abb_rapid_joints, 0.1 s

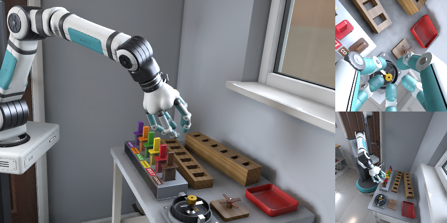R joints 26 18 83 30 62 26, 677 -181 247, 48 25 -84, 46 -89 0, 33, tips 0 -25 146, 25 -8 146, 14 20 146, -14 20 147, -18 -6 144. Torso joints 509. Base. Camera 690 -1032 559, -5 95 -30, 99 7 8
MoveAbsJ [26.4,18.2,82.9,30.1,61.6,25.5], vmax, fine, tool0;
g_MoveTo 33.4;
Set_thumb [0.0,-25.5,146.5];
Set_index [24.7,-8.2,146.4];
Set_middle [14.1,20.0,146.3];
Set_ring [-14.2,19.6,146.7];
Set_little [-18.0,-5.8,143.6];
Set_torso [508.6];
Set_base [0.0,0.0,0.0];

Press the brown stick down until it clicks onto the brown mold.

MoveAbsJ [28.5,14.1,84.4,30.0,65.1,25.0], vmax, fine, tool0;
g_MoveTo 55.4;
Set_thumb [0.0,-37.5,146.5];
Set_index [35.3,-11.3,146.5];
Set_middle [22.1,30.0,146.7];
Set_ring [-22.3,30.5,146.7];
Set_little [-35.4,-11.8,147.0];
